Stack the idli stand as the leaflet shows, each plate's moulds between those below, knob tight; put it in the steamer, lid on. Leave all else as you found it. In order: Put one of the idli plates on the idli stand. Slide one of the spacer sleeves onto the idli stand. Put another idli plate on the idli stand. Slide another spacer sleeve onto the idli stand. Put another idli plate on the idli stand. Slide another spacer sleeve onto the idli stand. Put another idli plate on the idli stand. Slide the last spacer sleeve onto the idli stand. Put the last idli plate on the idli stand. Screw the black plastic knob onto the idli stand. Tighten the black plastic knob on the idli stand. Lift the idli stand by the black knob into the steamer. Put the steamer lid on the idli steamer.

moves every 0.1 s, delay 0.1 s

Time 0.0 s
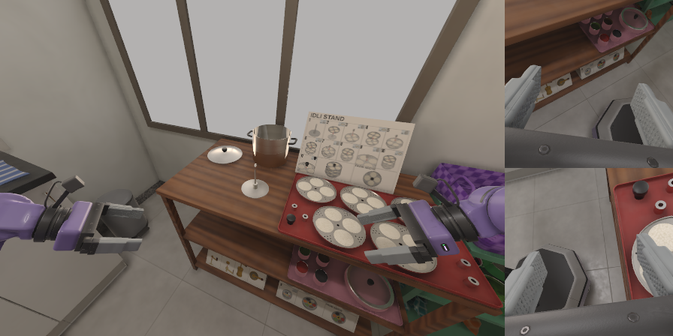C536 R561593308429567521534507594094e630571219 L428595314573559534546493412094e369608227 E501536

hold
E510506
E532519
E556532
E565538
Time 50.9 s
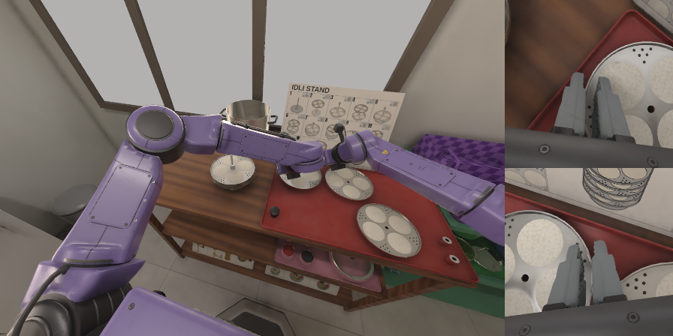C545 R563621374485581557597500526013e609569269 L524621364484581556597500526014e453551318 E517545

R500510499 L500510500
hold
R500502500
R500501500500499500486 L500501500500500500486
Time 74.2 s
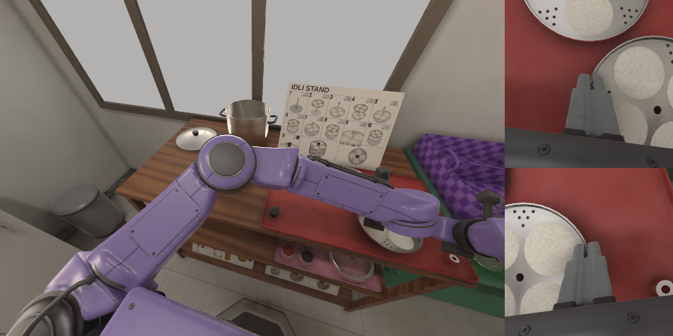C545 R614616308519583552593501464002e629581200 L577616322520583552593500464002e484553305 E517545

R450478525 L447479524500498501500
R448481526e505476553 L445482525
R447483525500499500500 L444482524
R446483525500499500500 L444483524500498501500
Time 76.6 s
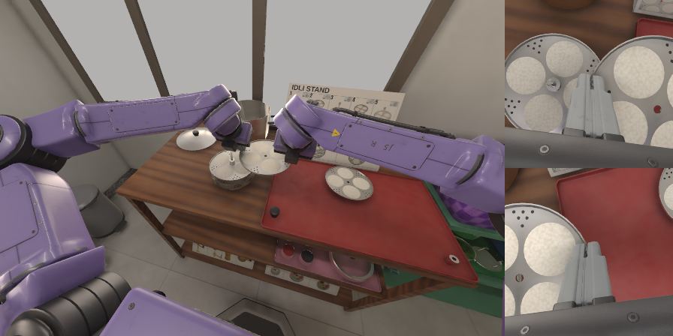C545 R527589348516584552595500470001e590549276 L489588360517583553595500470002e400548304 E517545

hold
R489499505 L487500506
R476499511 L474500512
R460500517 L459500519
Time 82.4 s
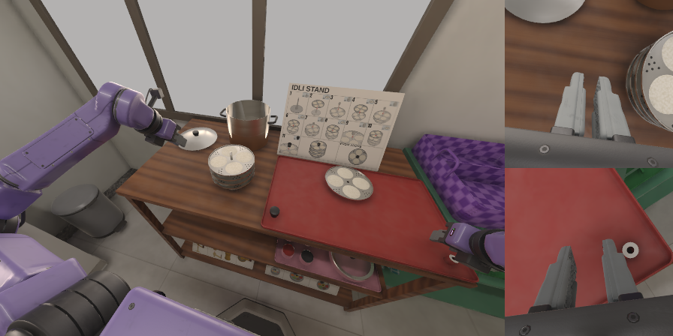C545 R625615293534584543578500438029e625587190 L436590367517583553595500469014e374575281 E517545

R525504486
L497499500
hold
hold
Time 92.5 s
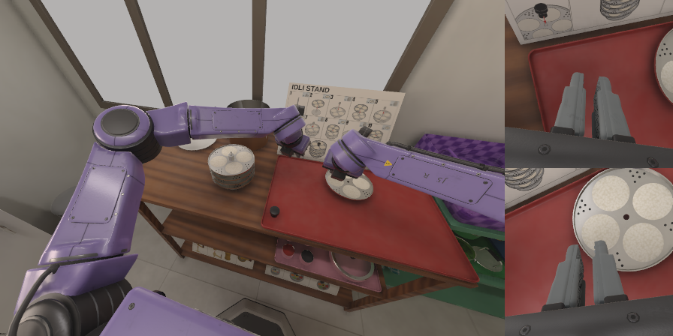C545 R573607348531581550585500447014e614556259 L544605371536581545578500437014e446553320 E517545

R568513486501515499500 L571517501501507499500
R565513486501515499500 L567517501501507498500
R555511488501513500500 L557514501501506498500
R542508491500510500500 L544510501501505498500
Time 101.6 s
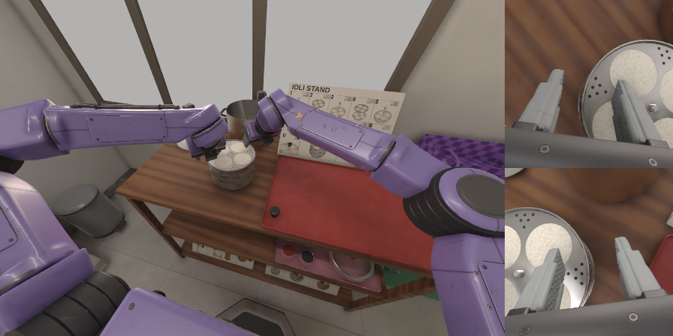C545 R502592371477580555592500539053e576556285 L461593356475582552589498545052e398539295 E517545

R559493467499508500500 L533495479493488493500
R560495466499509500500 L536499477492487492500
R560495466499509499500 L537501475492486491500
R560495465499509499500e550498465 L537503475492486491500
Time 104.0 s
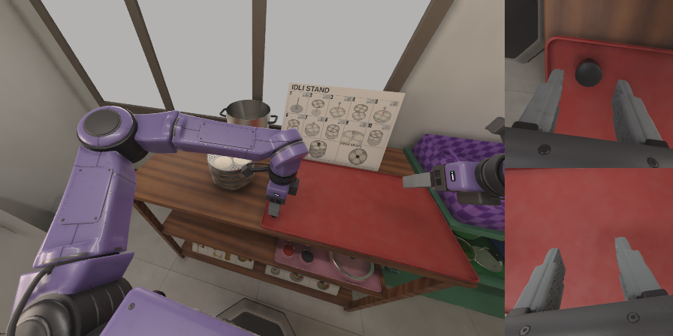C545 R598583317505582558600500492053e630567215 L515616322500600500531500595052e432551319 E517545

hold
L500508500
L501516500
L500522500
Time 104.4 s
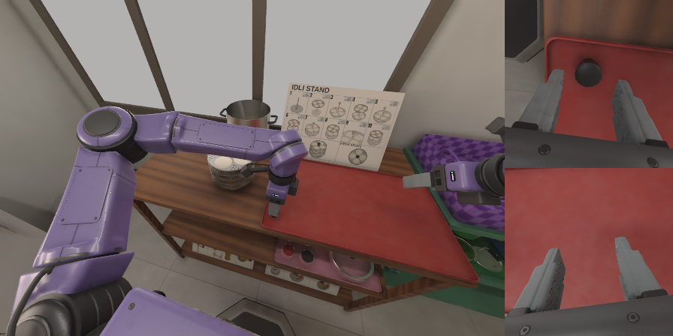C545 R598583317505582557600500492053e630567215 L515617322500600500531500595052e432552320 E517545

L500522499
L500520500
L500517500
L500512500
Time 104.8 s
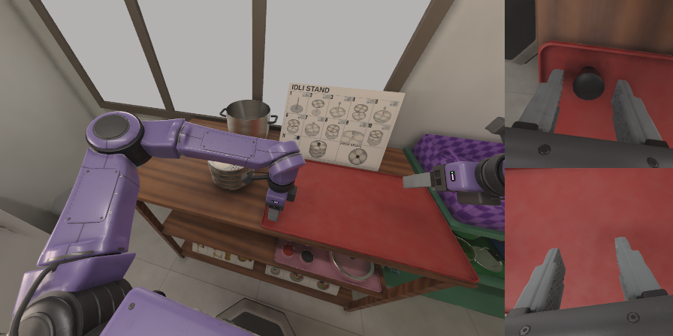C545 R598583317505582557600500492053e630567215 L515624322500600500531500595052e433555321 E517545

hold
hold
L500501499500500500460
L500500500500500500460
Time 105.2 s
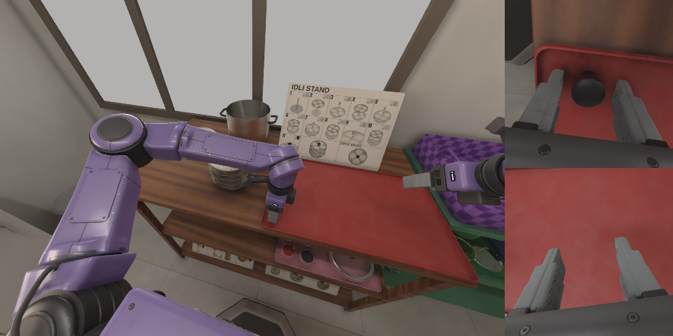C545 R598583317505582557600500492053e630567215 L515626322500600500532500595037e433556321 E517545

L500500500500500500464
hold
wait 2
L499488501
L497476503500499500500
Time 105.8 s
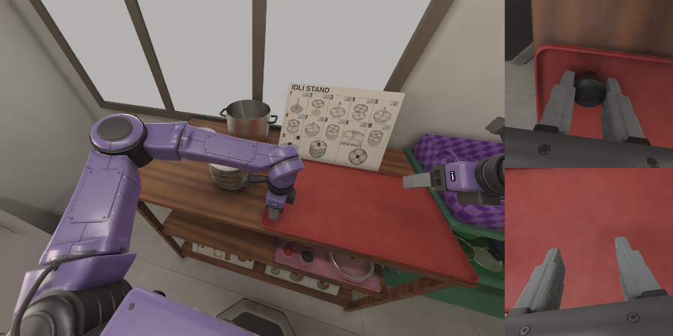C545 R598583317505582557600500492053e630567215 L515625322500600500532500595031e433556321 E517545

L492465509500493500500
L486462515500486500500
L481462522500480500500
L478464525500477500500
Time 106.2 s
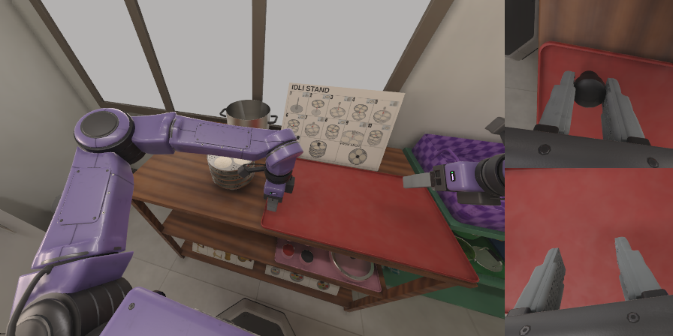C545 R598583317505582557600500492053e630567215 L512614326500600500520500598031e428551319 E517545

L476464527500477500500
L475465528500477500500
L475466528500477500500
L474469529500476501500
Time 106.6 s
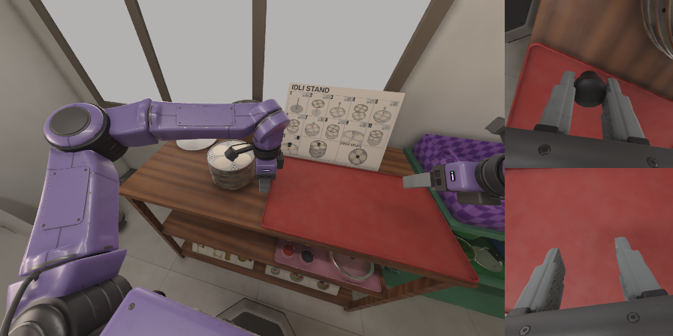C545 R598583317505582557600500492053e630567215 L505604334501600500497500600031e423548316 E517545

L473472531500476501500
L471477532500476501500
L470481534500477500500
L469484536500477500500
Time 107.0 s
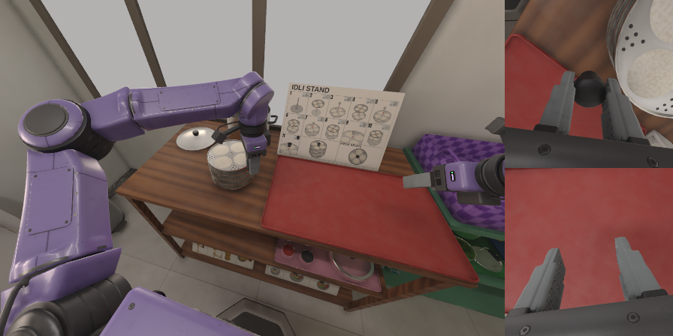C545 R598583317505582557600500492053e630567215 L495594345500600500467500594031e417545313 E517545

L469486536500477500500
L469487536500476500500
L469489535500477500500
L471492533500479501500
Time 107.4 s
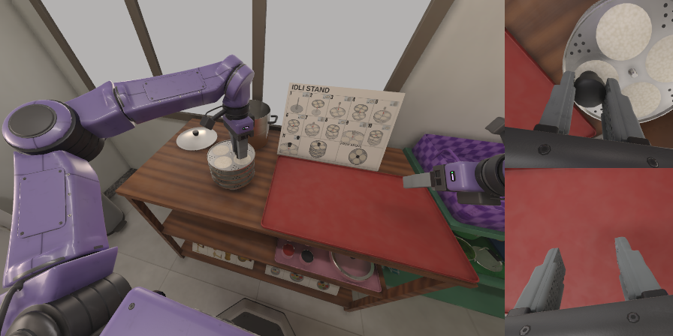C545 R598583317505582557600500492053e630567215 L486590355501600500446501584031e415545311 E517545

L477499526500482501500
L485505517501486501500
hold
L497504503501496500500
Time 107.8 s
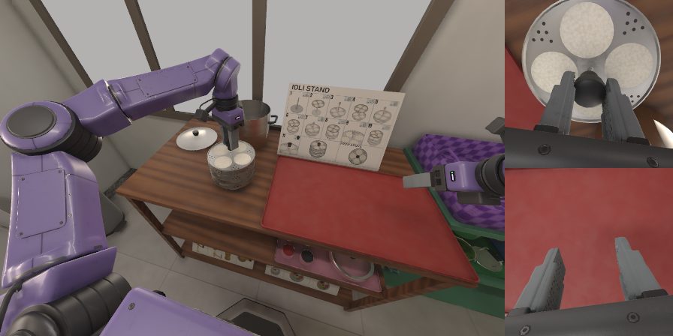C545 R598583317505582557600500492053e630567215 L478590363500600500430500571031e414546311 E517545

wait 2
L500500500
hold
L501502500
L502505499
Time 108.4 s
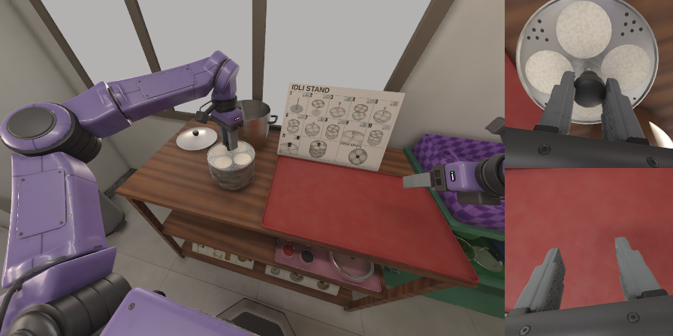C545 R598583317505582557600500492053e630567215 L478591364500600500429500571031e413546311 E517545

L502507499
L501507499
L500506499
L500506499
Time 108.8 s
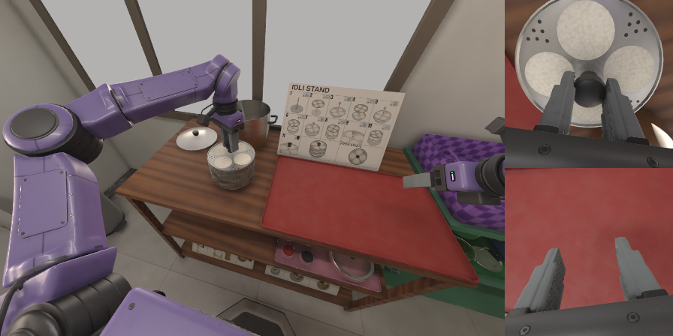C545 R598583317505582557600500492053e630567215 L479593364500600501429500571031e413547312 E517545

L500505500
hold
L500502500
hold
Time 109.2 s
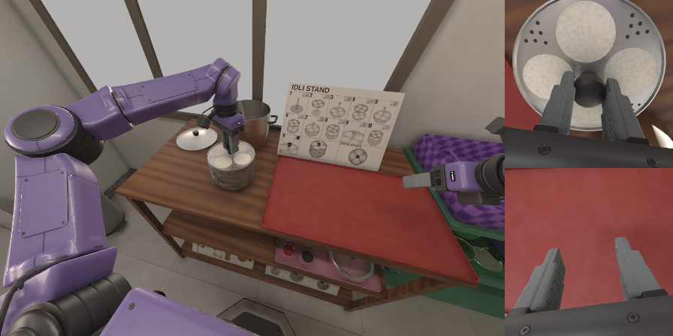C545 R598583317505582557600500492053e630567215 L479594364500600500429500571031e413548312 E517545

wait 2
L500502500
L500504500499504500500
L500504500499522500500
L500502500500544500500
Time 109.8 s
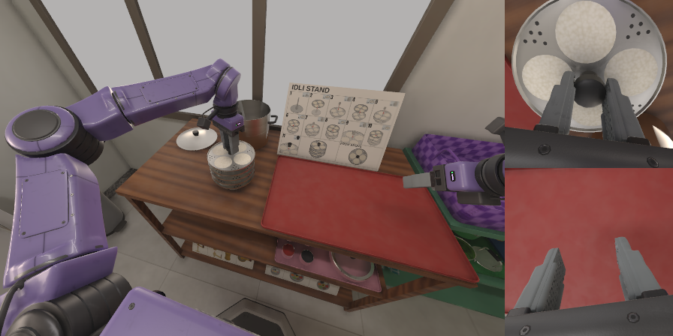C545 R598583317505582557600500492053e630567215 L479595364500600500431500572031e413548312 E517545

L501501500500561500500
L500501500500568500500
L500501500500570500500
L500501500500570500500
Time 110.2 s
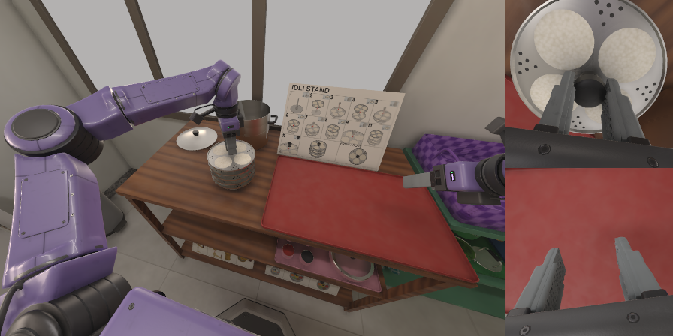C545 R598583317505582557600500492053e630567215 L479595364500600500478500598031e413547312 E517545

L500501500500571500500
L500501501500571500500
L501501501500571500500
L501501501500571500500
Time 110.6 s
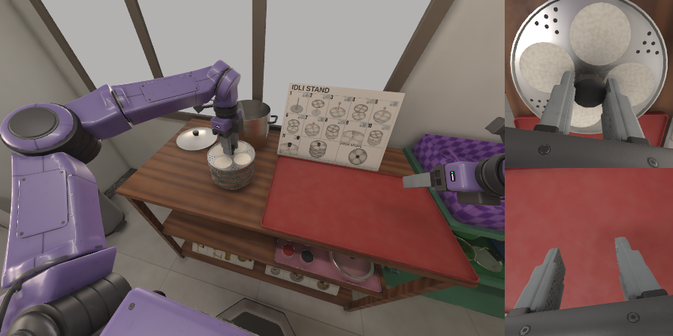C545 R598583317505582557600500492053e630567215 L479595363500600500563500578031e413546311 E517545

L501501501500571500500
L501501501500571500500
L501501501500571500500
L501501501501571500500
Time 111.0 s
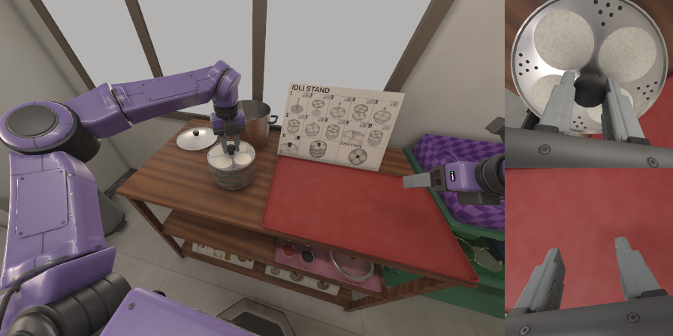C545 R598583317505582558600500492053e631567215 L479595363500600500600500510031e414545311 E517545

L501501501500571499500
L502501501500571500500
L502501501500571500500
L502501501500571499500
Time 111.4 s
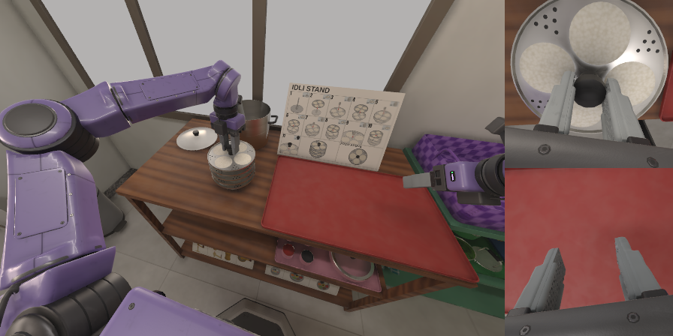C545 R598583317505582557600500492053e631567215 L479595364500600500576500435031e414544311 E517545

L502501500500571499500
L502501500500571499500
L502501500500571499500
L502501499500571500500
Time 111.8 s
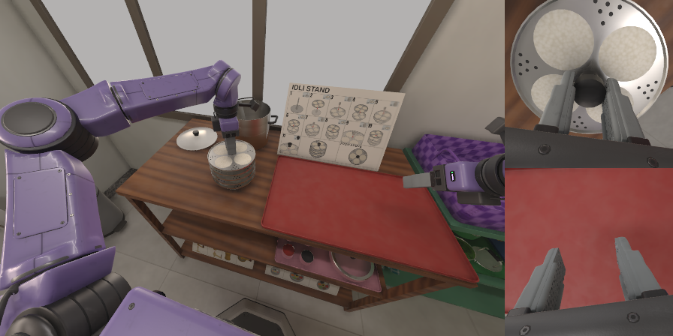C545 R598583317505582557600500492053e631567215 L479595364500600500507500400031e414543310 E517545

L502501499500571499500
L502501499500571500500
L501501499500571500500
L501501499500571500500
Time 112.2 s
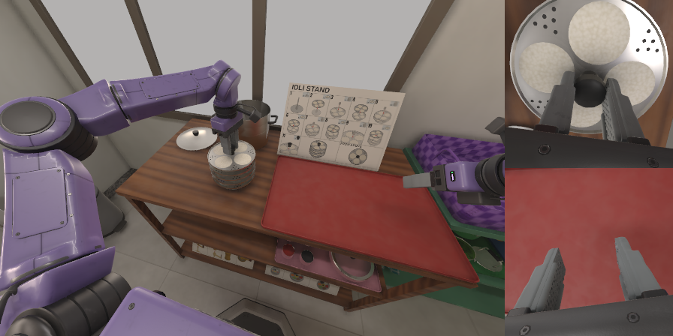C545 R598583317505582557600500492053e630567215 L479595364500600500434500425031e414543310 E517545

L501501499500571500500
L501501499500567500500
L501501498500549500500
hold
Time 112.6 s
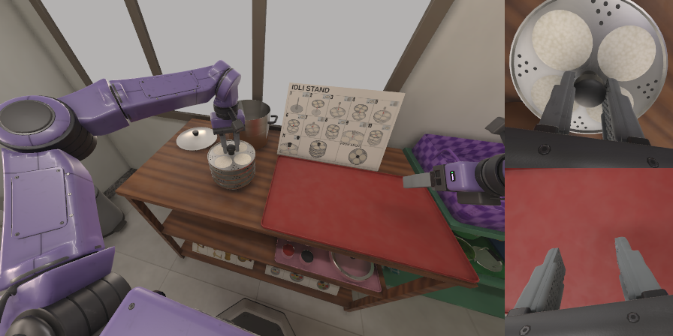C545 R598583317505582557600500492053e630567215 L479595364500600500400500493031e415542310 E517545

hold
L500501498500503500500
hold
hold
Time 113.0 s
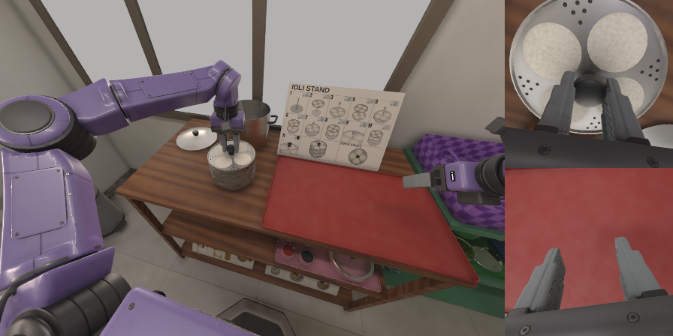C545 R598583317505582557600500492053e630567215 L479595364500600500400500509031e414542309 E517545

hold
L500500498500499500511
L500500498500496500500
L500500499500477500500
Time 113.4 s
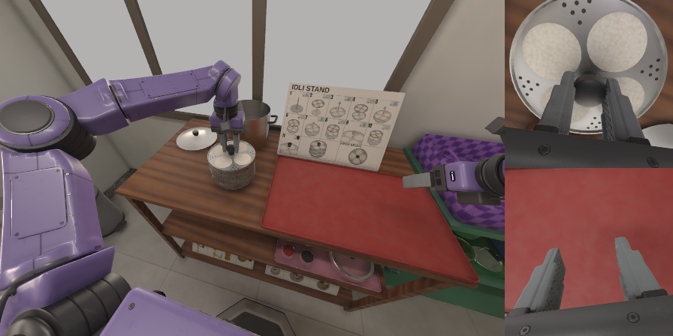C545 R598583317505582557600500492053e630567215 L479595363500600500400500508042e414542310 E517545

L500499500500455499500
L500500501500437499500
L500500500500429500500
L500500500499427500500
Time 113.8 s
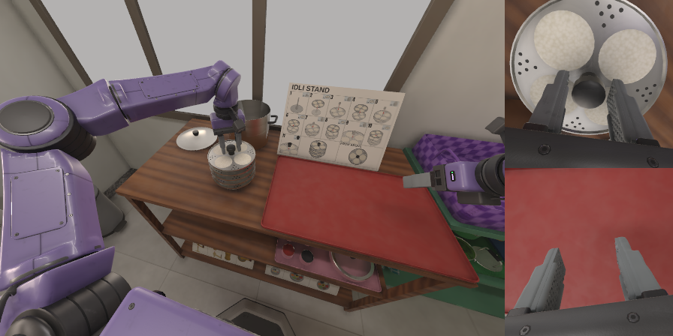C545 R598583317505582557600500492053e630567215 L479595363500600500412500452042e414543310 E517545

L500500500500427500500
L500500500500427500500
L500500500500427500500
L500500500500426500500
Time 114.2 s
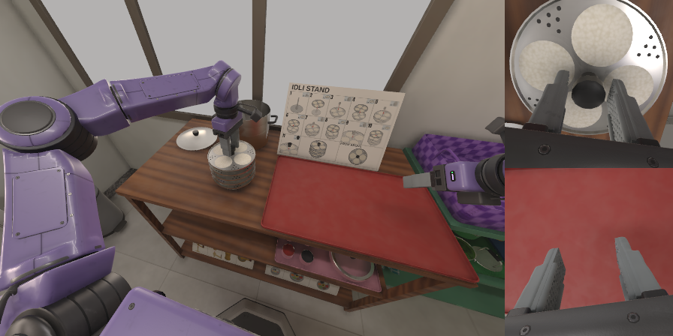C545 R598583317505582557600500492053e630567215 L479595363500600500465500406042e414543310 E517545

L500500500500426500500
L500500500500427500500
L501499500500427500500
L501499500500427500500
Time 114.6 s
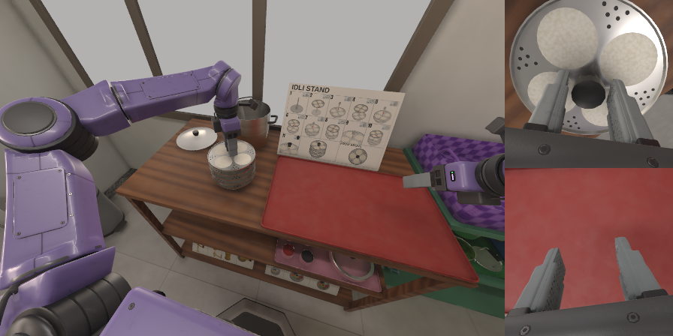C545 R598583317505582557600500492053e630567215 L479595364500600500546500411042e414543310 E517545

L500500500500427500500e498505502
L500500500500427500500
L500500500500427500500
L500500500500426500500
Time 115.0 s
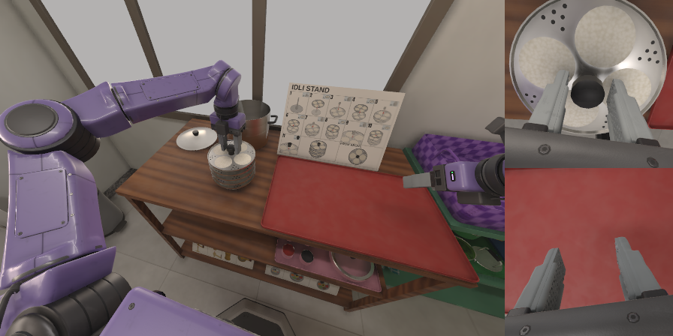C545 R598583317505582557600500492053e630567215 L479595364500600500599500483042e414545311 E517545

L500500500500426500500
L500500500500426500500
L500500500500427500500
L500500500500427500500
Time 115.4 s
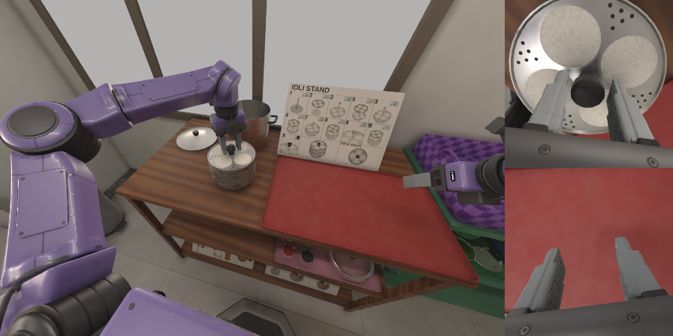C545 R598583317505582557600500492053e630567215 L479595364500600500579500561042e414546311 E517545

L500500500500427500500
L500500500500427500500
L500500500499427500500
L500500500499427500500
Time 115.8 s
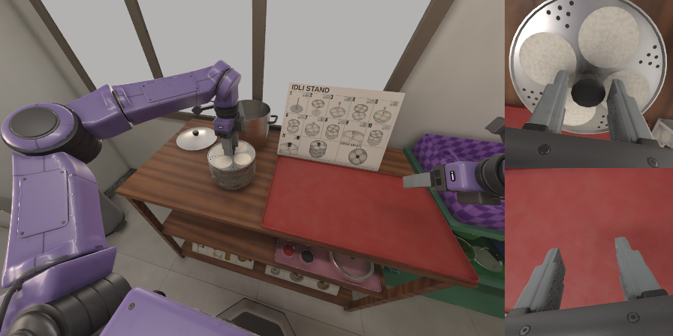C545 R598583317505582557600500492053e630567215 L479595364500600500509500600042e413546312 E517545

L500500500500427500500
L500500500500427500500
L500500500500430500500
L500500500500449500500
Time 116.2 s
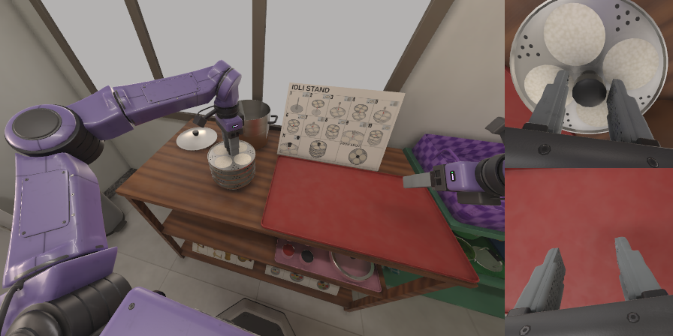C545 R598583317505582557600500492053e630567215 L479595364500600500433500574042e413547312 E517545

hold
L500500500500490500500
L500500500500498500460
hold
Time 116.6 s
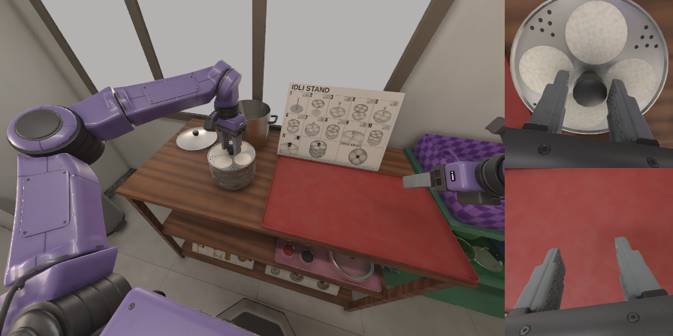C545 R598583317505582557600500492053e630567215 L479595364500600500417500556042e413548312 E517545

hold
L501500500500500500500
L501500500500504500500
L501500500500523500500
L501500500500545500500
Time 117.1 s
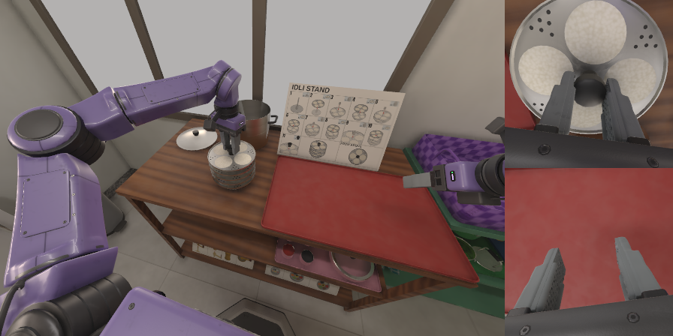C545 R598583317505582557600500492053e631567215 L479595364500600500420500561030e413548312 E517545

L500500500500563500500
L500500500500570500500
L500500500500573500500
L500500500500573500500
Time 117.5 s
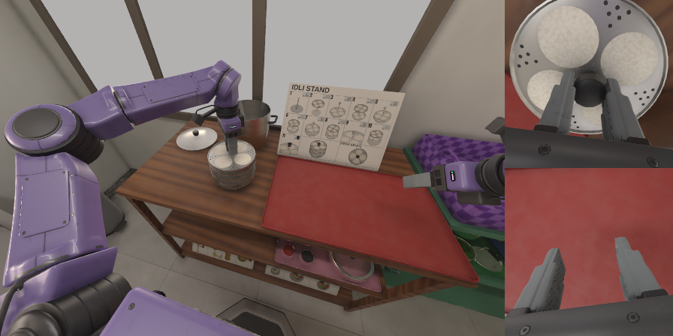C545 R598583317505582557600500492053e630567215 L479595364500600500481500598030e413547312 E517545

L500500500500574500500
L500500501501574500500
L500500501501574500500
L500500501501573500500
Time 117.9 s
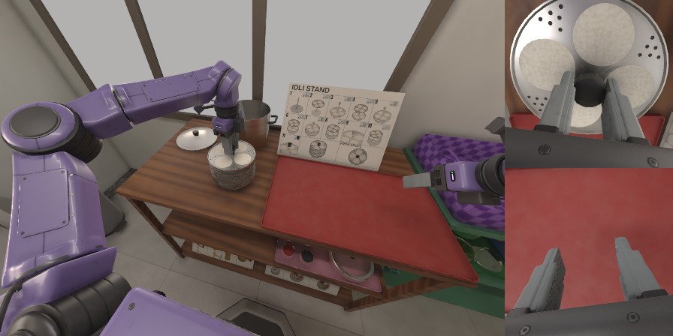C545 R598583317505582557600500492053e630567215 L479595364500600500560500580030e414546311 E517545

L500500502501573500500
L501500502501573500500
L501500502501574500500
L501500501500574500500
